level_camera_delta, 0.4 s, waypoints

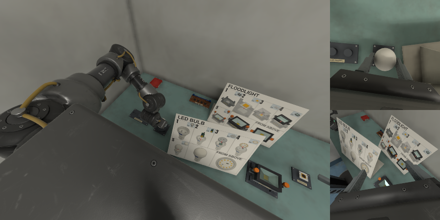R 532 379 33, -26 65 71, 83 -23 51, 110. L -24 652 323, 22 93 30, 81 0 -59, 58. Base. Head 29 57. Camera 752, 0 84 54, 100 0 0

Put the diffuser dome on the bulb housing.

R500500500 L500506500500500500498 E497497
